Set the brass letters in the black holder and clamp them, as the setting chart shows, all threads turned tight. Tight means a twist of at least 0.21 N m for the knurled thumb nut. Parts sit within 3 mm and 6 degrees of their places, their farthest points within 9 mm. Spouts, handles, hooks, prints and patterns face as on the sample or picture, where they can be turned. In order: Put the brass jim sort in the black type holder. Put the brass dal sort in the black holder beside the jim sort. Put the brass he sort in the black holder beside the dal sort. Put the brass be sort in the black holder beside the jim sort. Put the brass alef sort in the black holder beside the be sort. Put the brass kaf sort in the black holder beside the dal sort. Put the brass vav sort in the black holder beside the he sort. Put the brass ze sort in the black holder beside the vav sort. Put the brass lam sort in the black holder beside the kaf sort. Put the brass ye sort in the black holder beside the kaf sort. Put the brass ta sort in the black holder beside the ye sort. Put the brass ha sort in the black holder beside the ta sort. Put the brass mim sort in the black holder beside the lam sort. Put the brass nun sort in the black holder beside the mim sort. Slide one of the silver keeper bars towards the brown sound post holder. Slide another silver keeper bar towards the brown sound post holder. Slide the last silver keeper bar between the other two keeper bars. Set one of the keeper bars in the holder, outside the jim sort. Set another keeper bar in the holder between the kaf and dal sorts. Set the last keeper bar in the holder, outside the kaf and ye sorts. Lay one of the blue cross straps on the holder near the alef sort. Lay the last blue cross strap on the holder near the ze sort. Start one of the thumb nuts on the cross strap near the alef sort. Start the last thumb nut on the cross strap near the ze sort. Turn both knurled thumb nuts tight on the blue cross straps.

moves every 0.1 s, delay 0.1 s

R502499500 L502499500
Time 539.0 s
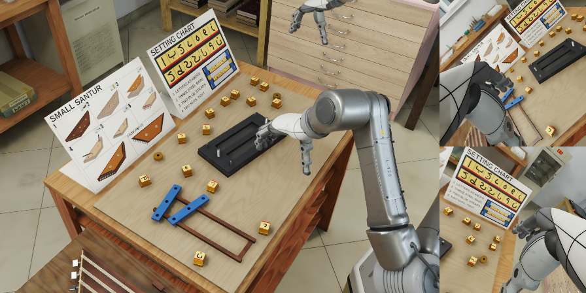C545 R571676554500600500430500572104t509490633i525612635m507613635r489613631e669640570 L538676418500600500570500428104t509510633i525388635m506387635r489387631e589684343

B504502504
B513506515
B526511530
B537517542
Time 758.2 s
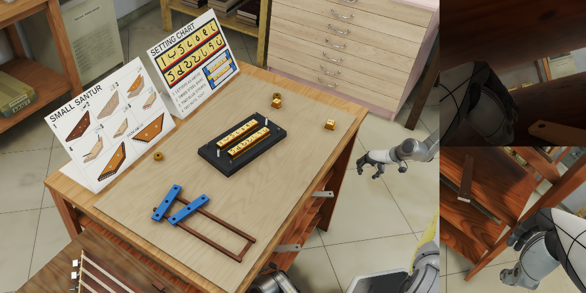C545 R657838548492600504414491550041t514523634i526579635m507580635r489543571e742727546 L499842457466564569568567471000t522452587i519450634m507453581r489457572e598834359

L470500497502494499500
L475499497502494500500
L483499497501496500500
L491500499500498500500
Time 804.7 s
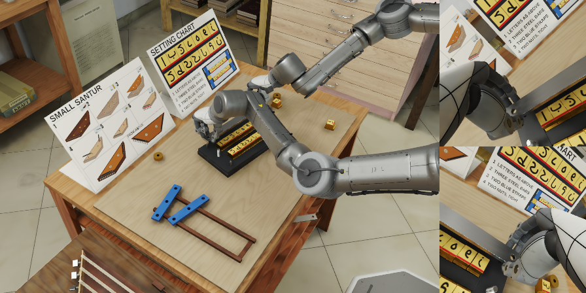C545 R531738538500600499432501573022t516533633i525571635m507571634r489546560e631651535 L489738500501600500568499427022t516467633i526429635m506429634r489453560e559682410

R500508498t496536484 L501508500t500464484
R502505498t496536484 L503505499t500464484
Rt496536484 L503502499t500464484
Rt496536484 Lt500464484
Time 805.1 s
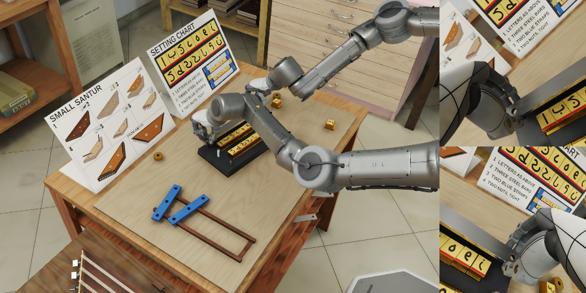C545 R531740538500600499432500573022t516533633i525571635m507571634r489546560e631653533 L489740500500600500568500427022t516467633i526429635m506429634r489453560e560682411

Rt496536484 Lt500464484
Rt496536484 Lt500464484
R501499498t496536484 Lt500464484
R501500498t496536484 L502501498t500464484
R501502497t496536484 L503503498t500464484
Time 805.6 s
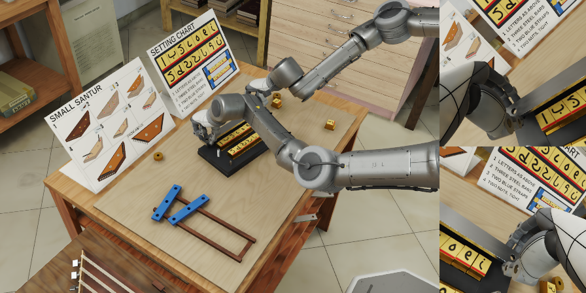C545 R531740538500600500432500573022t516533633i525571635m507571634r489546560e630654533 L489740500500600500568500427022t516467633i526429635m506429634r489453560e560682411

R501503498t496536484 L503504498t500464484
R501503498t496536484 L502503499t500464484
R501503498t496536484 L502503499t500464484
R502503499t496536484 L503503499t500464484
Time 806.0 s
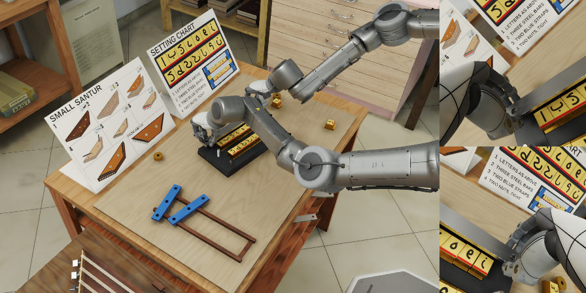C545 R531742538500600500432500573022t516533633i525571635m507571634r489546560e630655532 L489742500500600500568500427022t516467633i526430635m506429634r489453560e560682412

R502503499t496536484 L503503499t500464484
R501504498t496536484 L503503499t500464484
R501504498t496536484 L502503499t500464484
R501503498t496536484 L502504499t500464484
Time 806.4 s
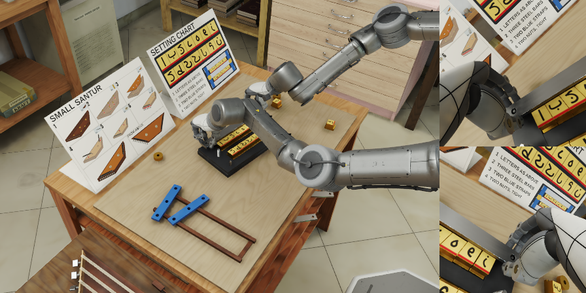C545 R531745538500600500432500573022t516533633i525571635m507571634r489546560e630657531 L489745500500600500568500427022t516467633i526429635m506429634r489453560e561682412

R502503498t496536484 L503503499t500464484
R502503498t496536484 L503502499t500464484
R501501498t496536484 L503501499t500464484
R501500498501499500500t496536484 Lt500464484
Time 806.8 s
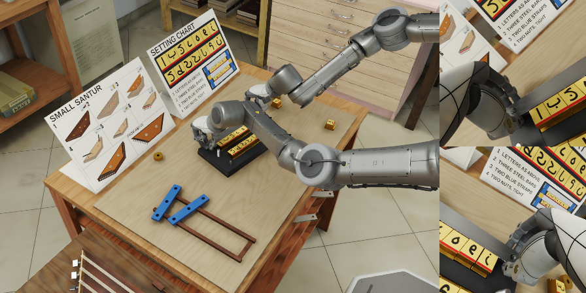C545 R531746538500600500432500573022t516533633i525571635m507571634r489546560e630658531 L489746500500600500568500427022t516467633i526429635m506429634r489453560e561682413

Rt496536484 Lt500464484
Rt496536484 Lt500464484
R501501498500500500500t497527489i498485495m500487494 Lt500472489i498514495m500513495
R501500498t498510497i499495498m500495498 Lt499490498i499505499m500504499
Rt500499500i500501500m499500500 Lt500501500i500499500m499500500
R501499498m499500500 L503499498m500499500
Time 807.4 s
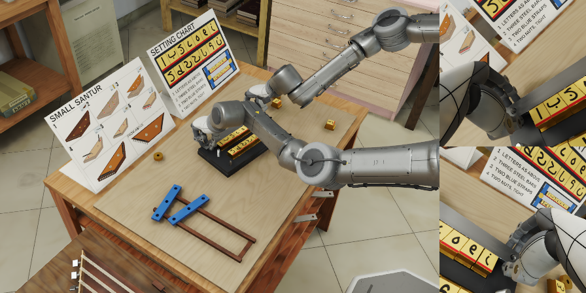C545 R531746538500600500432500573023t516533633i525572635m508572635r489546560e630658530 L489746500500600500568500427023t516468634i526429635m507428635r489453560e561682413

Rt500499500m500501500 L503499498i500499500
R502496499i500501500 L502496498t500500499m500499500
R502493499t500498500i500502500m500502500 L502493498t500502500i500498500m500498500
R502486500i500502500 L502486498
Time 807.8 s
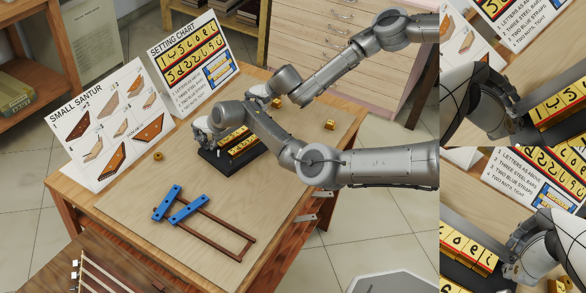C545 R531745538500600500432500573027t515531633i525574635m507574635r489546560e630657531 L489745500500600500568500427027t515469633i526427635m506426635r489453560e561682413

R502481499t499496500i500501500r500499503e498488504 L502481498t499504501r500501503
R502479499r500498506e497487504 L502479497r500503506
R504481498t499496500i500501500m500502500r500497507e499488505 L504481496t499504500i500498500m500498500r500503507
R509485493t499494500i500504500m500505500r500499506 L510486492t499506500i500495500m500495500r500502507
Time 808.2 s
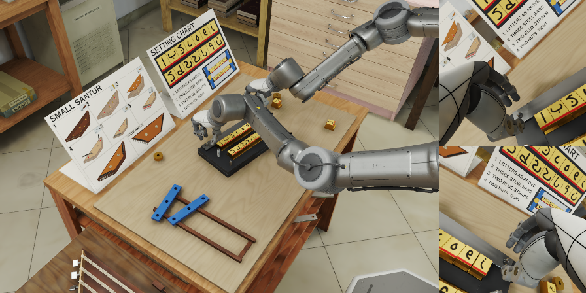C545 R531738537500600500432500573032t515527633i525575635m507575635r489545565e631651534 L490738499500600500568500427032t515473634i526425635m507425635r489455564e560683409

R517491488500499500500r500499505 L517491486500499501500
R524495481500498500500i500503500r500500503 L527495478501498501500r500500503
R531498476501498500500t500499501r500500502 L535498472501498500500r500500502
R536499473501498500500e517500512 L539499469501498500500
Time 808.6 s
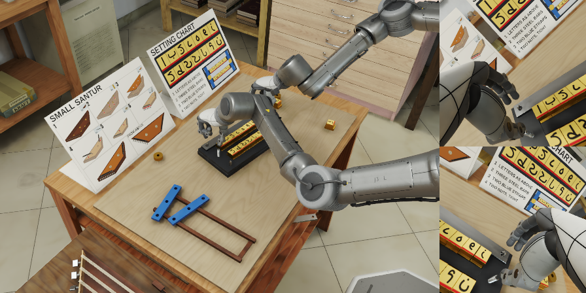C545 R539735531499600501430499572041t514522633i525579635m507580635r489543571e638650540 L498735492499600501569502428042t514478634i526420635m507420635r489457570e564695396

R537500472500497500500e516500511 L540500468500498500500
R536500472500497500500e515502509 L541501468500497500500
R537501472500497500500e515504508 L541501468500497500500
R537501471500497500500e515505507 L541500467500498500500
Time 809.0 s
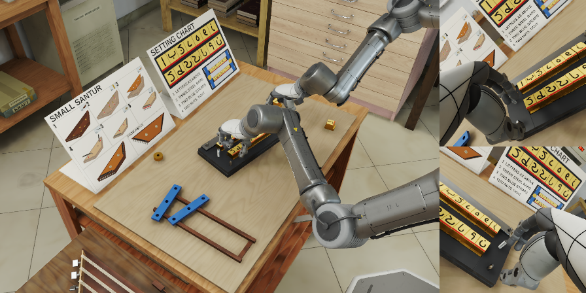C545 R554734520498600502428497569041t514522634i525579635m507580635r489544571e645651545 L515735479497600502572504431042t514478634i526420635m507420635r489457571e574707381

R537500471500497500500e513506505 L542500467500498500500
R537500471500498500500e512507504 L542501468500497500500e524515472
R537501471500498500500e510509502 L541501468499497500500
R537501471501497500500e509510501 L541501468499497500500
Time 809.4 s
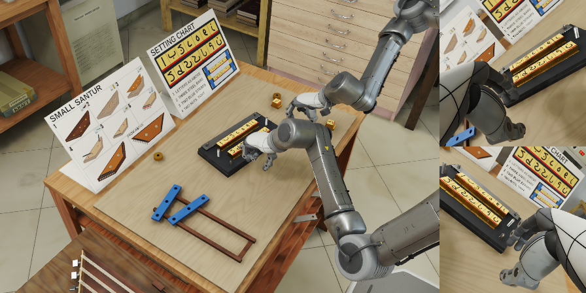C545 R570734507496600502425496566041t514522634i525579635m507580635r489544571e651654547 L533734465496600503575505434042t514478634i526420635m507420635r489457571e585715367

R537501472501497500500e508509501 L541501468500497500500
R536502472500497500500 L541502468500498500500
R536504471500497499500 L542504468500498500500
R536508471500497500500e506518495 L542509468500497500500
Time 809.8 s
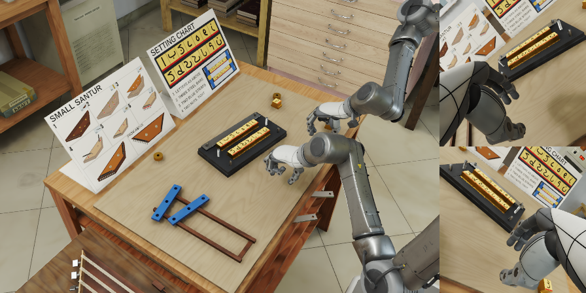C545 R585735495495600503422494563041t514522634i525579635m507580635r489544571e655659547 L550735451495600504577506437042t514478634i526420635m507420635r489457571e600720354

R537513471501497500500e506522493 L541514468500497500500
R536516471501497500500e506526490 L541517469500497500500
R535516472500497500500e506526489 L540517470
R531512475500498500500e506523490 L536513473500498500500
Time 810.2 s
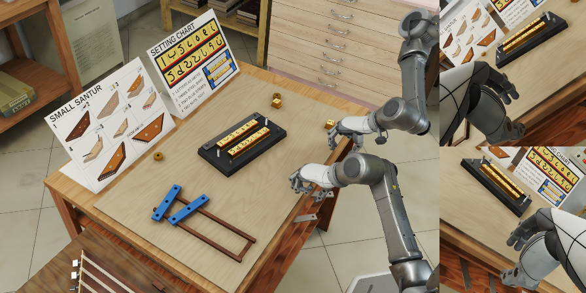C545 R601741483495600504420493559041t514522634i525579635m507580635r489544571e658670543 L568741438494600504580507441042t514478634i526420635m507420635r489457571e619720339

R526508479500498500500e505518491 L530508477500498500500
R518504486e503511494 L520504484
R510502492500499500500 L511502491
L504500496
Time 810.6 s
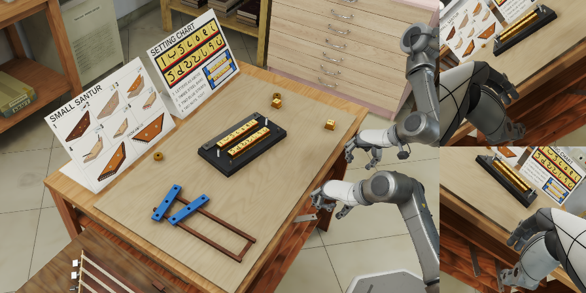C545 R611744475494600504418493557041t514522634i525579635m507580635r489544571e660676540 L579744429494600505581508442042t514478634i526420635m507420635r489457571e628718331

R501500499
R501499500 L501500500500499500500
hold
hold
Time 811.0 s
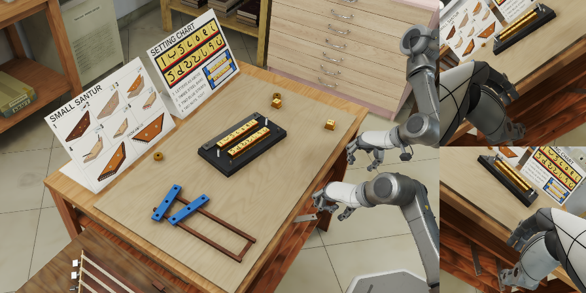C545 R611744475494600504418493557041t514522634i525579635m507580635r489544571e660676540 L579744429494600504582507443042t514478634i526420635m507420635r489457571e629718331

hold
R500502499e499502500 L500502499e497503500
R500508499e499508500 L500507499e497508500
R501513500e499514500 L501513500e498515501
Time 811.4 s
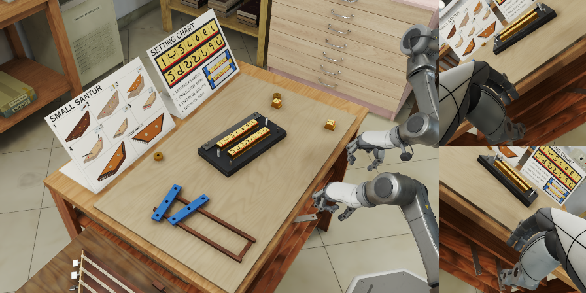C545 R611746475494600504418493557041t514522634i525579635m507580635r489544571e660678540 L579746428494600504582507443042t514478634i526420635m507420635r489457571e629720331

R501518500e500519500 L501518500e499520501
R501523500e500522500 L501523499e500521500
R501527499e501524499 L501527499e501521499
R501524499e501523499 L500524499e500521500
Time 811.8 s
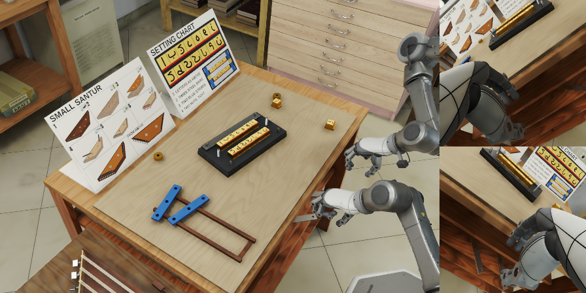C545 R611754475494600504418493557041t514522634i525579635m507580635r489544571e660687540 L579754429494600504582507443042t514478634i526420635m507420635r489457571e629728331

R500520499e500521500 L500520500e499521501
R500519500e500520500 L501519500e499521501
R501520500e500520500 L501520500e500521501
R501521499e500521500 L501521499e500521501
